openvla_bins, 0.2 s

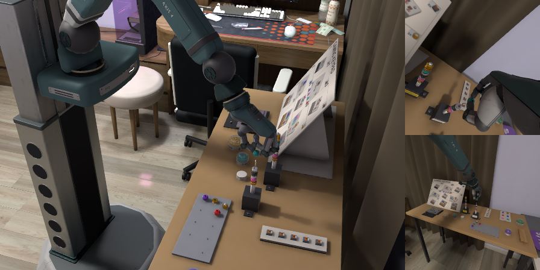R 134 50 1051, -5 84 53, 85 31 -43, 3, tips 18 33 107, 19 58 108, 6 44 63. Camera 828, 1 -81 -58

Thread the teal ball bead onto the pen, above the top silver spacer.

128 131 130 128 128 128 0 128 128 128 128 128 128 128 128 128
